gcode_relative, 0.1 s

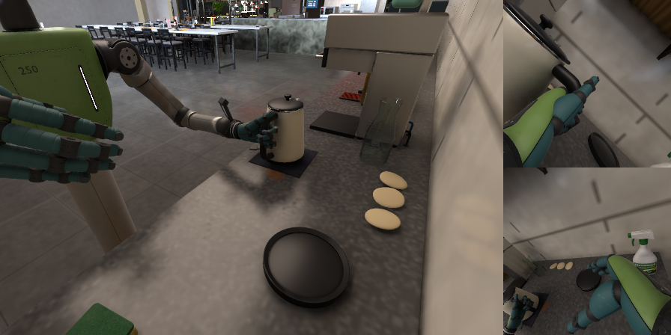R 579 -161 358, -1 85 -52, 100 -2 -6, 96, tips 15 -12 123, 21 106 124, 4 106 125, -13 107 122, -28 104 102. L 585 269 147, 66 -75 0, -74 -65 -21, 0, tips 73 -90 80, 22 -59 83, 5 -42 70, -11 -38 69, -30 -55 84. Camera 887 -273 470, -44 70 -56, 85 53 -1

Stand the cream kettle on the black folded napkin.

T1 G91 G1 X0.0 Y-0.1 Z0.0
T2 G91 G1 X0.0 Y-0.1 Z0.0
T2 M100 (thumb) 1.9 2.6 1.9
T2 M100 (index) 1.8 -28.1 9.4
T2 M100 (middle) 0.0 -27.4 25.9
T2 M100 (ring) -1.0 -17.2 24.6
T2 M100 (little) -2.0 -9.1 8.0
